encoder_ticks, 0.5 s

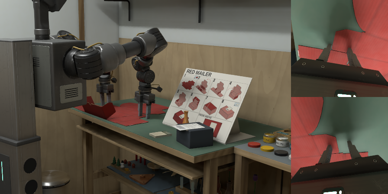R joints 103 7 -127 80 -53 19 -4, 591 -107 14, 1 6 -100, -18 -98 -6, 50. L joints 99 14 -129 60 -59 28 -50, 655 231 14, -1 -6 -100, -18 -98 6, 51. Torso joints 711. Base. Camera -1099 -1497 530, 76 62 -19, 63 -77 0
3224,2132,599,2961,1444,2263,1999,50,3179,2210,585,2736,1373,2365,1478,51,711,0,0,2048

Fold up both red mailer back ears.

3209,2081,613,2906,1428,2280,2037,50,3160,2175,592,2660,1349,2387,1414,51,710,0,0,2048
